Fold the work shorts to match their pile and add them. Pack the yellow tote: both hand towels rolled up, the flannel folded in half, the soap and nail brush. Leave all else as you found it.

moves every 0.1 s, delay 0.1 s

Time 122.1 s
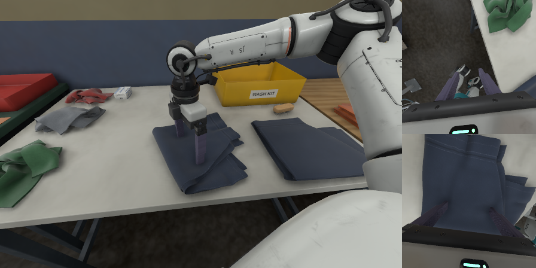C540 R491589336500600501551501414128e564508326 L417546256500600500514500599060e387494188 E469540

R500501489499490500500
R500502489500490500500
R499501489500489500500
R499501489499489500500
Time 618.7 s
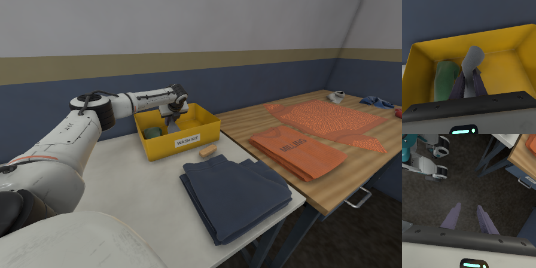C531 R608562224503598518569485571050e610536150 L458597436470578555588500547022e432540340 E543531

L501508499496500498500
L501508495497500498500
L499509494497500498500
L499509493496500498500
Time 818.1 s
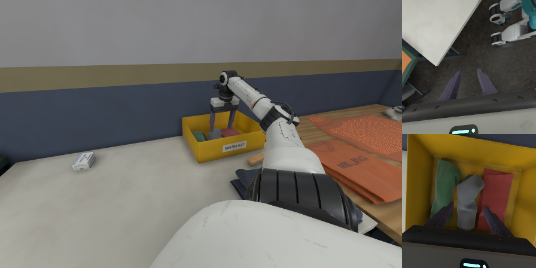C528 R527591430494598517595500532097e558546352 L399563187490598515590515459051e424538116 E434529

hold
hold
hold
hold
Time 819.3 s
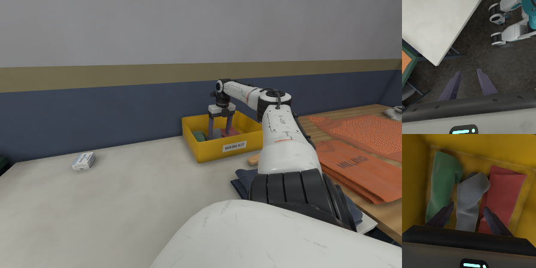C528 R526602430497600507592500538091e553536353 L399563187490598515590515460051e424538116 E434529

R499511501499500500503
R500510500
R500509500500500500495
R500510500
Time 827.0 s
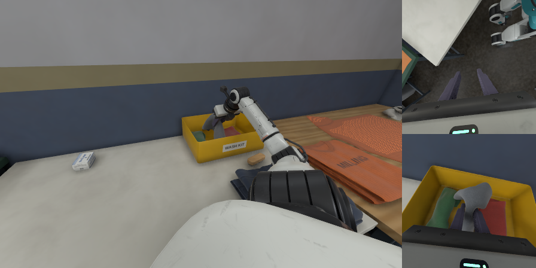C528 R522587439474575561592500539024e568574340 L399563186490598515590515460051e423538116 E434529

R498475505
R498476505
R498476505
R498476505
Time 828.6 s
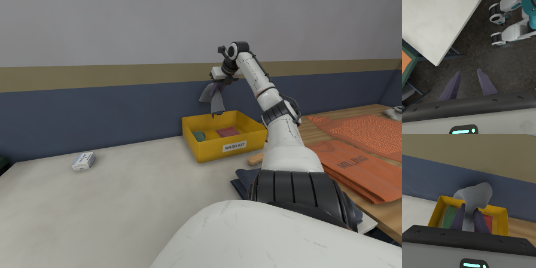C528 R518550450474575561592500539024e559542352 L399563187490598515590515460051e423538116 E434529

R496500513
R496500512
R496500511
R497499507
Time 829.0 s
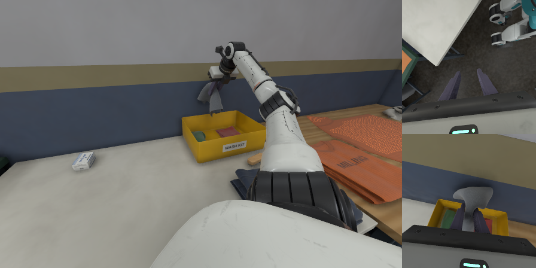C528 R516550455475575561592500539024e556536352 L399563186490598515590515460051e423538116 E434529

R499499503
hold
hold
hold
hold
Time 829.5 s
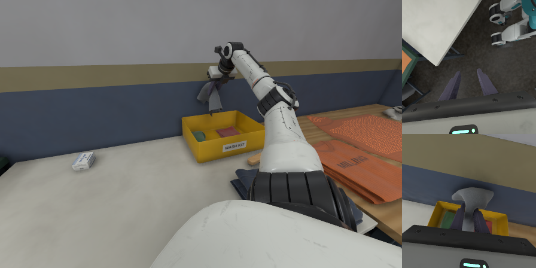C528 R516550457475575561592500539024e554533352 L399563186490598515590515460051e423538116 E434529

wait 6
R500503501
R499506503
R499508504
R499508504
R499508504
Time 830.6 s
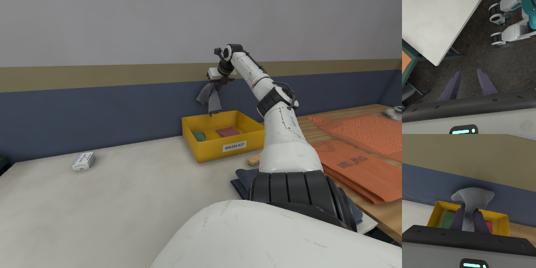C528 R515552458475575561592500539024e554534352 L399563186490598515590515459051e423538116 E434529

R499508503
R499508502
R500510501
R500512500
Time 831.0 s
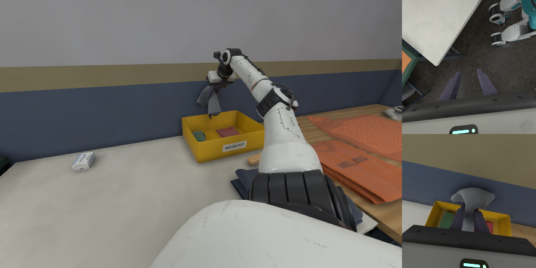C528 R515556459475575561592500539024e554535353 L399563187490598515590515459051e423538116 E434529

R500512500
R500511500
R500511500
R500511500
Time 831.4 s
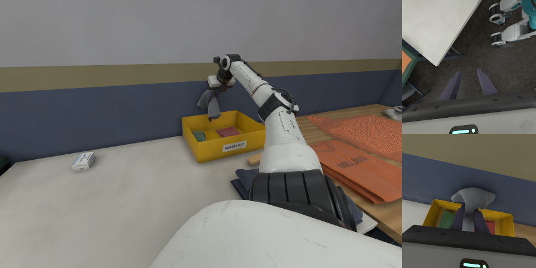C528 R515561459475575561592500539024e556538352 L399563186490598515590515460051e423538116 E434529

R500511500
R500511500
R500511500
R500512500
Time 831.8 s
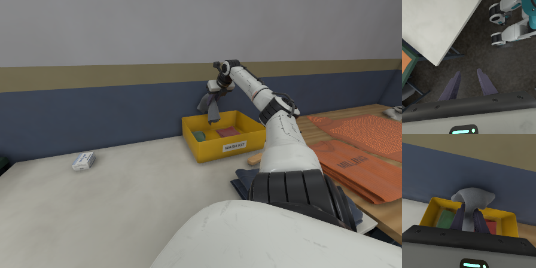C528 R515566459475575561592500539024e557541352 L399563186490598515590515460051e423538116 E434529

R500512500
R500511500
R500510500
R500506500
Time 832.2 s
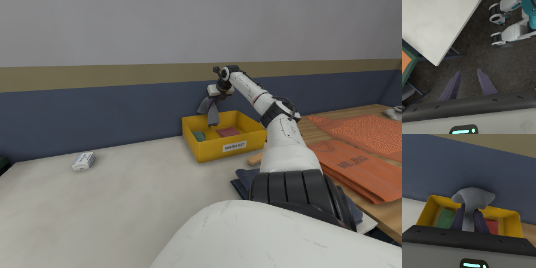C528 R515571459475575561592500539024e558544352 L399563186490598515590515460051e423538116 E434529

R500502500
hold
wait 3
R500503500
R500508500
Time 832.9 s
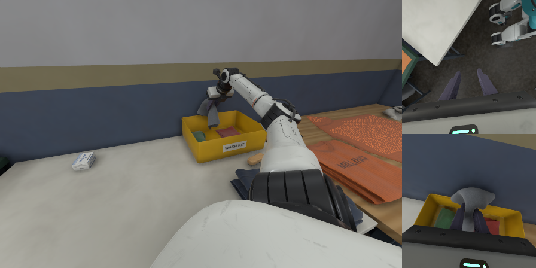C528 R515573459475575561592500539024e559544352 L399563186490598515590515460051e423538116 E434529

R500510500
R500510501
R500510501
R500510500
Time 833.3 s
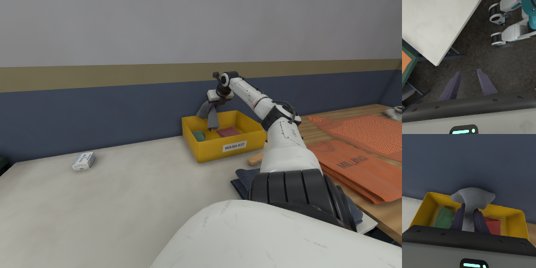C528 R515577459475575561592500539024e559546351 L399563186490598515590515460051e423538116 E434529

R500509500
R500509500
R500509500
R500510500e503499500
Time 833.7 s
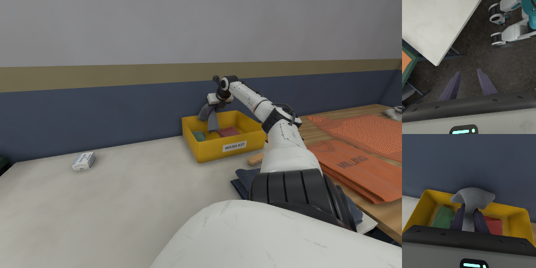C528 R515581459475575561592500539024e560548351 L399563186490598515590515460051e423538116 E434529

R500510500
R499509500
R499509501
R500510500
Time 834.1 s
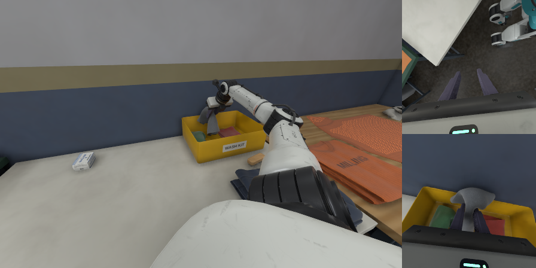C528 R515585460475575561592500539024e561548350 L399563186490598515590515459051e423538116 E434529

R501509500
R500509500
R500509500
R500509501
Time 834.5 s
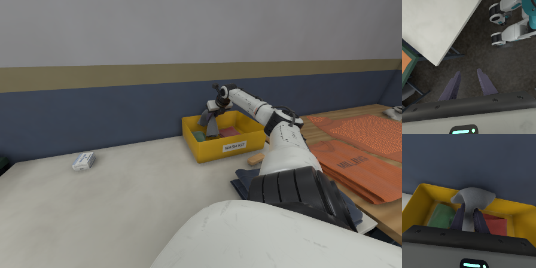C528 R515590460475575561592500539024e561549350 L399563186490598515590515460051e423538116 E434529

R500506501
hold
hold
hold
R501493494
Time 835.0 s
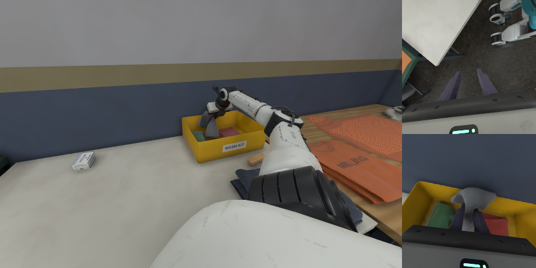C528 R515592460475575561592500539024e561549350 L399563186490598515590515460051e423538116 E434529

R503486488499500500500
R504483486
R504484486499500499500
R504484487499500499500
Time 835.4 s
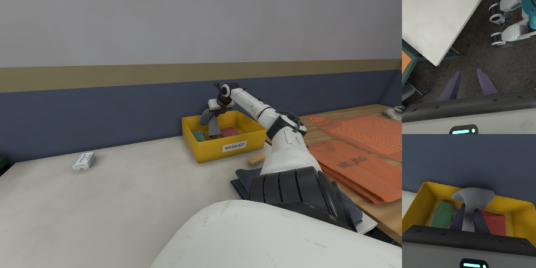C528 R516586455475576560592500539024e564553349 L399563186490598515590515460051e423538116 E434529

R504484487
R504484486499500500500
R504484486498500499500
R503484487
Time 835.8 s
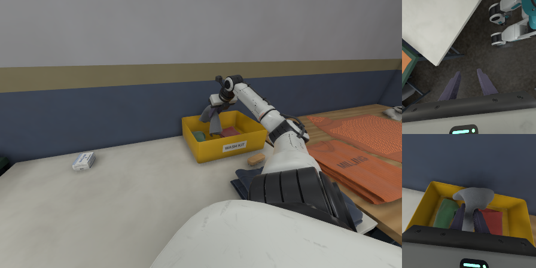C528 R518579449475577559592500539024e566556347 L399563186490598515590515460051e423538116 E434529

R503484487499499499500
R503488485500495495500
R503491484501490491500
R503493483502487489500
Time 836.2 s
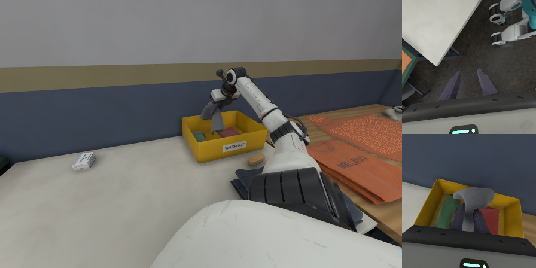C528 R519573443476578557590495544023e566557346 L399563187490598515590515459051e423538116 E434529

R503493483502487489500
R503493483501487489500
R503493483501487488500
R503493483502487488500
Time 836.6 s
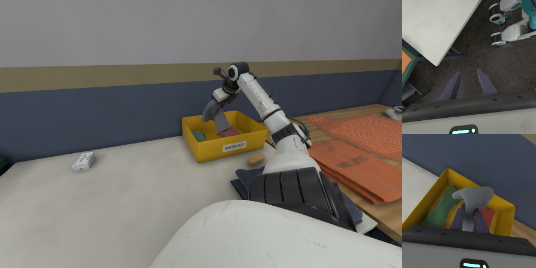C528 R521570435478581555577480560023e567558346 L399563186490598515590515459051e423538116 E434529

R503493483502487489500
R504492483501487489500
R504492483501487489500
R503492483502487489500
